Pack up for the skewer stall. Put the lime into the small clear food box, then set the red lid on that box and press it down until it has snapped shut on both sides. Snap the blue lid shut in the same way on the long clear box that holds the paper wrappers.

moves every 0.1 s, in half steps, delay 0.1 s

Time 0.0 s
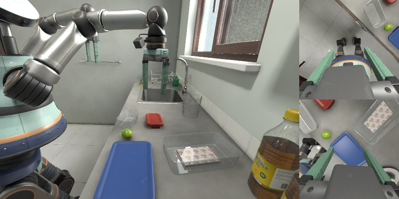C519 R503537371500600500571500430080e436479395 L422517441501600500571500430080e355471464

hold
R487496481492498504500
R467488450481496513500
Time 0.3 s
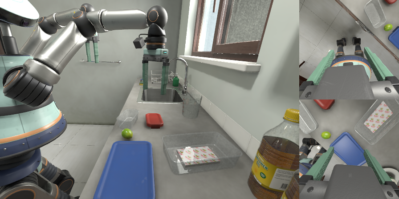C519 R502536369499600498571499430080e436479396 L422517441501600500571500430080e355471464

R454480426473498519500
R448476418471500523500e504500498
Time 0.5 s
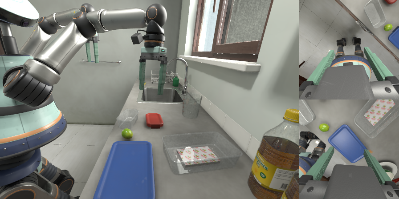C519 R497534362492599488572497431080e436480396 L422517441501600500571500430080e355471464

R444472417471500523500e504498496
R442466417471502523500e504500498
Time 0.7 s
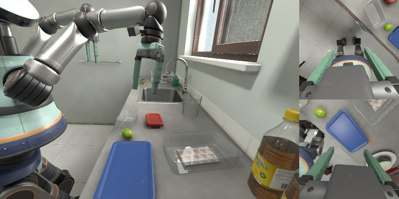C519 R491531352483596477573496431080e436479395 L422517441501600500571500430080e355471464

R440460421471506525500e506504500
R438454425471508525500e506504500
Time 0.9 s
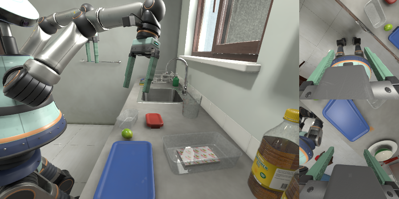C519 R485527344474591468572496430080e437479395 L422517441501600500571500430080e355471464

R434450429471510525500e504504500
R433448435473512525500e502502502
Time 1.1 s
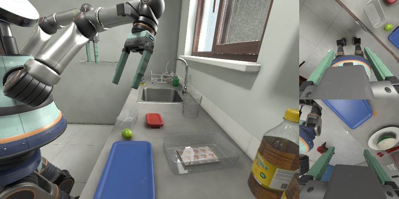C519 R478522336465584460570495428080e437480395 L422517441501600500571500430080e355471464

R429444443473512525500e502502502
R430440453475514525500e500504504
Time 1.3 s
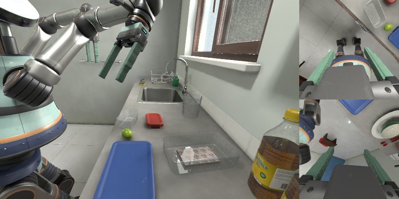C519 R470515329455576454567494426080e437480395 L422517441501600500571500430080e355471464

R428436463475516525500e500506506
R427434474475518523500e496504508
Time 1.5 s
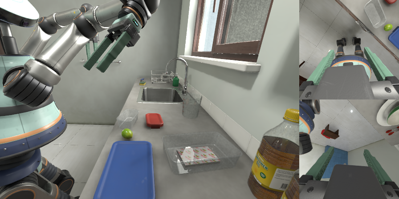C519 R462508325446567450563493423080e437480396 L422517441501600500571500430080e355471464

R425432488477520523500e495506512
R426432502479520523500e493508514
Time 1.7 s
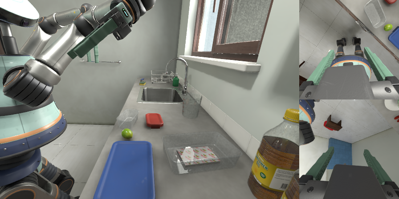C519 R454501323437558449558491419080e436481397 L422517441501600500571500430080e355471464

R427432516479522523500
R429434529479524523500e505532530
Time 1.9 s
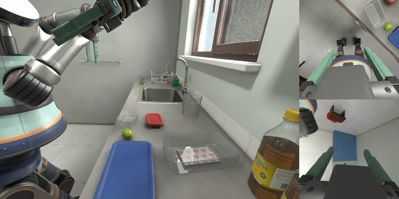C519 R446493325428548450552490415080e435482399 L422517441501600500571500430080e355471464

R432440545481526521500e520554539
R435448563483528521500e526566539
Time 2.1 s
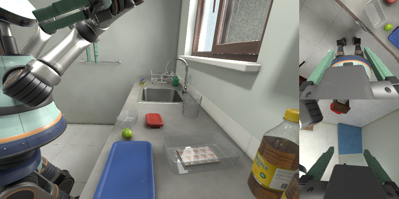C519 R438487329420539454544487411080e437487403 L422517441501600500571500430080e355471464

R442458579487530517500e526570535
R448468591489534515500e528574531
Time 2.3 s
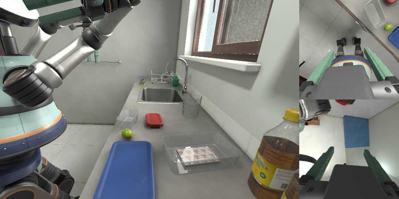C519 R432482338413531462535485408080e439495407 L422517441501600500571500430080e355471464

R457482600491534510500e545594522
R467498608492534506500e570622505
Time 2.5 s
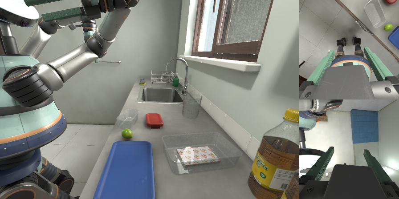C519 R426479348408526472524483404080e443504410 L422517441501600500571499430080e355471464

R479516611494534500500e591642476
R489530609496534496500e595640445
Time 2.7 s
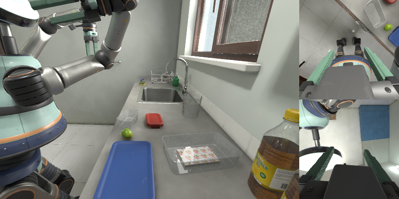C519 R424480361405526484511480403080e453519408 L422517441501600500571499430080e355471464

R497546602496532492500e586624422
R505558596495530488500e579604398
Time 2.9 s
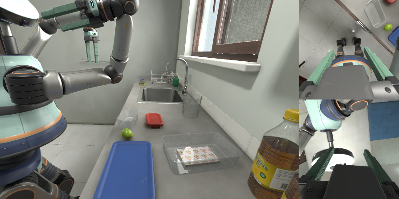C519 R423485372404529495499478402080e462533400 L422517441501600500571499430080e355471464

R512568590497528484500e568584385
R518578581497526482500e556564377
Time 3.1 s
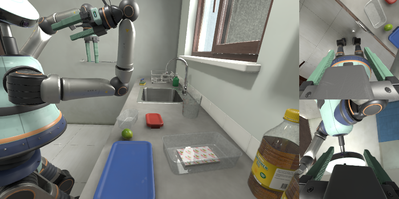C519 R424492383406534504487477403080e469542388 L422517441501600500571499430080e355471464

R523586571495524480500e542546380
R529590563493524476500e531530388
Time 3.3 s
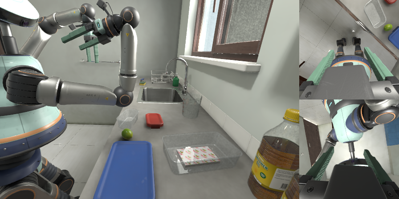C519 R426502391410541511477477405080e474548376 L422517441501600500571499430080e355471464

R534596550493520474500e521516397
R536600540493518472500e513512405
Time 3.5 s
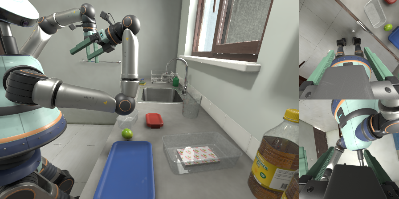C519 R430512397415550517468476408080e476550365 L422517441501600500571499430080e355471464

R540604532493514470500e508504414
R541604524490512468500e504498420
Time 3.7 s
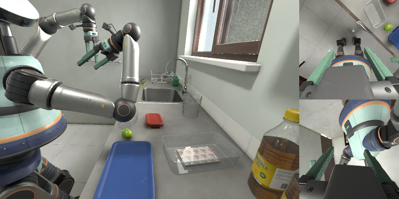C519 R434523401422560519460477411080e477551356 L422517441501600500571499430080e355471464

R543606514488512469500e502488416
R544606506488510467500e498482420
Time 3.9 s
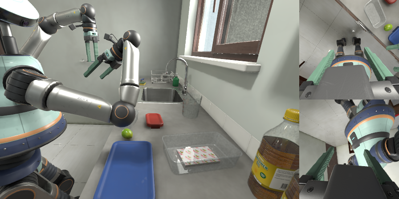C519 R439535403431570520454478414080e477550347 L422517441501600500571499430080e355471464

R546604500488506467500e496472428
R548602494488504465500e495468434
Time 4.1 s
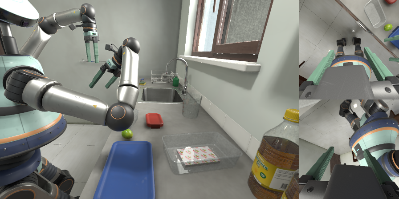C519 R444547403441579517449480416080e477547339 L422517441501600500571499430080e355471464

R551598487488504465500e491470440
R551594483488502465500e492470452
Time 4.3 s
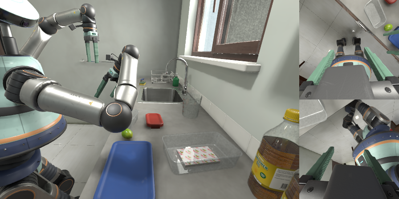C519 R450557402452586515446484418080e476544332 L422517441501600500571500430080e355471464

R553592477488500463500
R555584477488500463500
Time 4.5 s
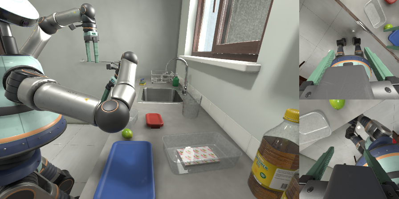C519 R455568399464593510444488418080e475542328 L422517441501600500571500430080e355472464

R559576477488500465500
R559572475490498464500
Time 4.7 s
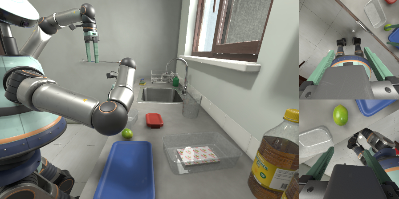C519 R462576397477597506442491419080e474543326 L422517441501600500571499430080e355472464

R557562477492498464500
R551550481492498468500
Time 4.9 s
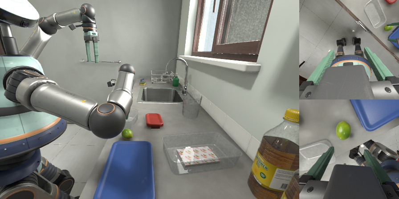C519 R468583394490599503442496418080e473543324 L422517441501600500571500430080e355472464

R537532486495498478500
hold
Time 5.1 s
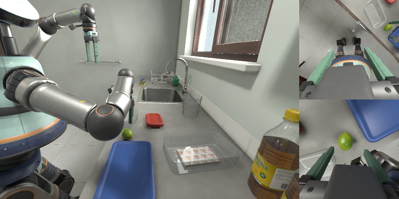C519 R473587393499600500443500418080e473543323 L422517441501600500571499430080e355472464

R502502500
hold
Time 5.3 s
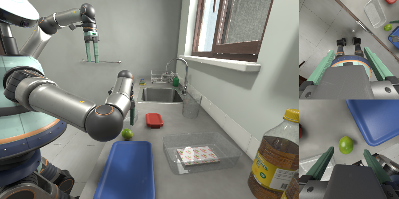C519 R473587392500600500443500418080e473543323 L422517441501600500571500430080e355472464

hold
R500500500
R500508500
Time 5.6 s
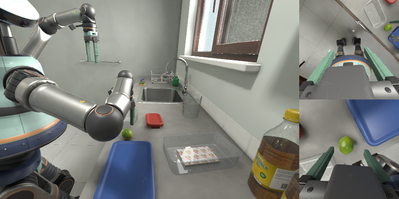C519 R473587392500600500443500418080e473543323 L422517441501600500571500430080e355472464

R504534504
R506558508
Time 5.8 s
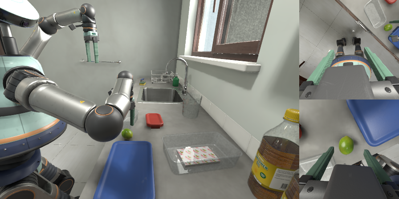C519 R473590393500600500443500418080e472544323 L422517441501600500571499430080e355472464

R504558506
R502544504
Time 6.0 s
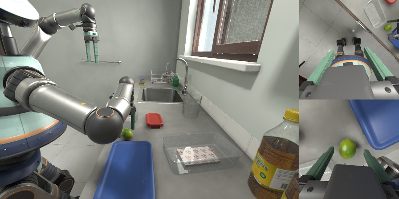C519 R474597394499600500443500418080e472546323 L422517441501600500571500430080e355472464

R500522502500500498500
hold
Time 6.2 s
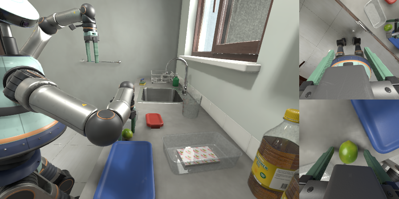C519 R474600394500600500443500418080e472547323 L422517441501600500571500430080e355472464

hold
R500500498500500500461
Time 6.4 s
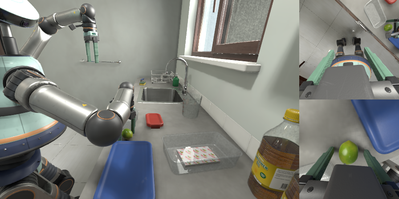C519 R474600394500600500443500418080e472547323 L422517441501600500571500430080e355472464

hold
hold
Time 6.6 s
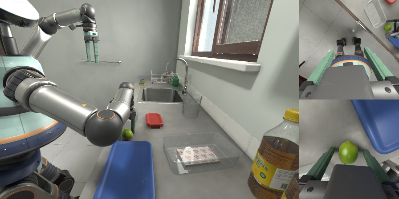C519 R474600394500600500443500418069e472547323 L422517441501600500571500430080e355472464

hold
hold
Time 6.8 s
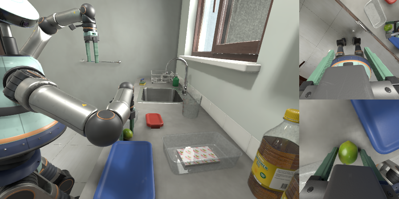C519 R474600394500600500443500418052e472547323 L422517441501600500571500430080e355472464

hold
hold
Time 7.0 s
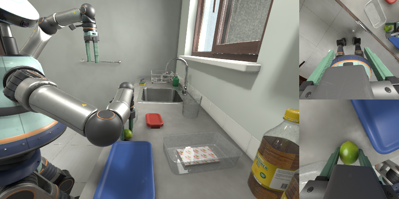C519 R474600394500600500443500418045e472547323 L422517441501600500571500430080e355472464

hold
hold
R500500500500500500494
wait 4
R502462502500498500500
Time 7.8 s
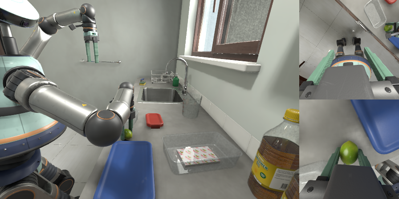C519 R474600394500600500443500418044e472547323 L422517441501600500571500430080e355472464

R502422504500494500500
R499402514500490500500
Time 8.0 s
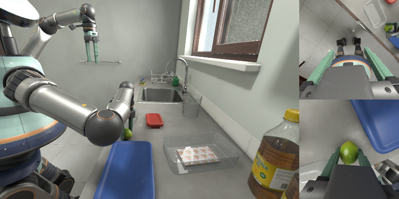C519 R474594394500600500444500417044e473545324 L422517441501600500571500430080e355472464

R495406530500488500500e522474547
R493426558500488500500e528468573
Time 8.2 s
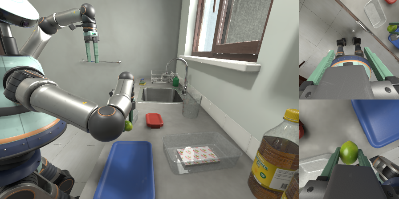C519 R474584396500600501447501415044e475543329 L422517441501600500571500430080e355472464

R490450583498488500500e528466591
R487482597498488500500e521468599
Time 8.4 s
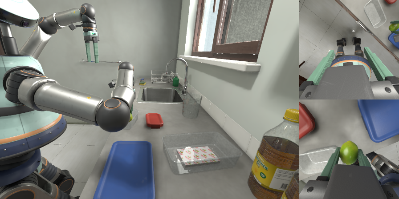C519 R473577403500600500451500413044e478539339 L422517441501600500571500430080e355472464

R487506603500488500500e513462593
R489524595502490500500e504476582
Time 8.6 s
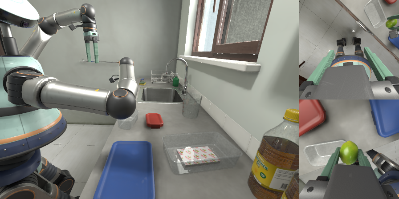C519 R471575414500600499455499411044e480535349 L422516441501600500571500430080e355471464

R490530579504492500500e499494566
R494522546e498504538
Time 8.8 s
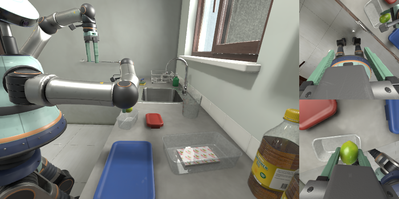C519 R470578424500600499458499409044e479534357 L422517441501600500571500430080e355471464

R499508516502498500500
hold
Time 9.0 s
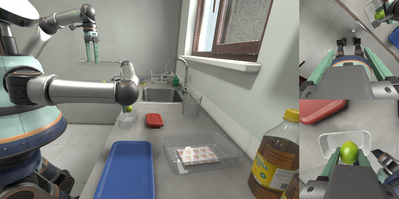C519 R470580428500600500460500408044e479535359 L422517442501600500571500430080e355471464

hold
R500536498
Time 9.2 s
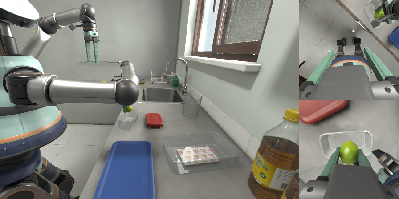C519 R470580428500600500460500408044e479535359 L422517441501600500571500430080e355471464

R500570498
R500578498
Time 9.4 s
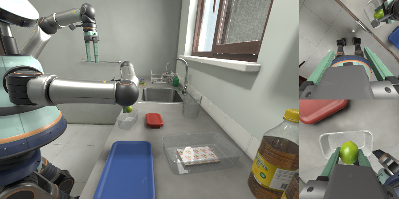C519 R470585428500600500460500408044e479538358 L422517441501600500571499430080e355471464

R500564500
R500546500
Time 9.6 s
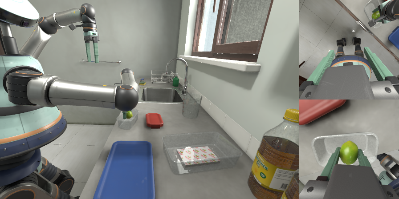C519 R470593428500600500460500408044e479541357 L422517441501600500571500430080e355471464

R500530500500500500514
R500512500
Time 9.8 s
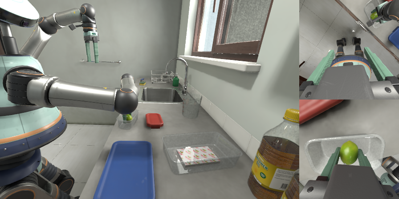C519 R470598428500600500460500408044e479542357 L422517441501600500571500430080e355471464

hold
hold
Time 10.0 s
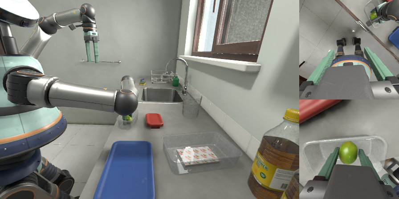C519 R470599428500600500460500408058e479543357 L422517441501600500571500430080e355471464

hold
R500500500
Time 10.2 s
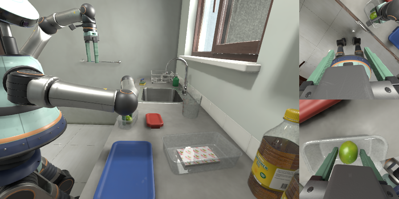C519 R470599428500600500460500408058e479543357 L422517441501600500571500430080e355471464

hold
hold
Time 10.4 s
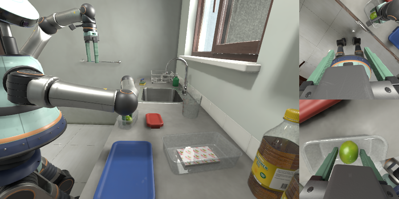C519 R470599428500600500460500408058e479543357 L422517441501600500571500430080e355471464

hold
hold
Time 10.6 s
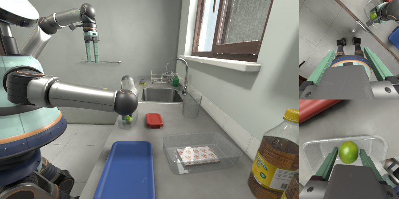C519 R470599428500600500460500408058e479543357 L422517441501600500571500430080e355471464

hold
R500452500
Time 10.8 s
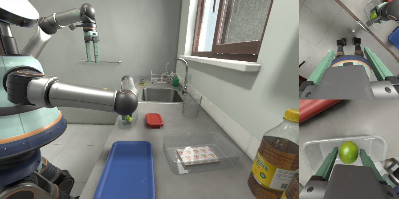C519 R470599428500600500460500408058e479543357 L422517441501600500571500430080e355471464

R506408500500498500476
R528406495500490500500
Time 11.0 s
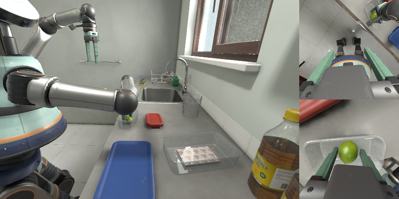C519 R470592428500600500460500408058e479539358 L422517441501600500571500430080e355471464

R554432489498480500500
R579466484496474502500
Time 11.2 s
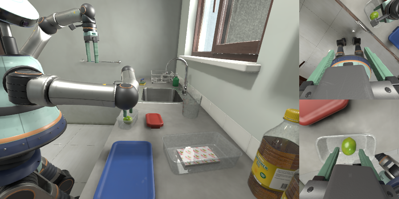C519 R474582427500600500465500406043e479535357 L422517441501600500571499430080e355471464

R593496479496468502500
R597518477496468502500
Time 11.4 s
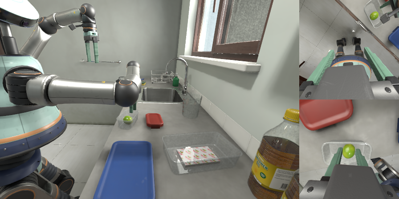C519 R483580425499600498475498403034e480534356 L422517441501600500571500430080e355471464

R597526479498468500500
R591534482498468500500
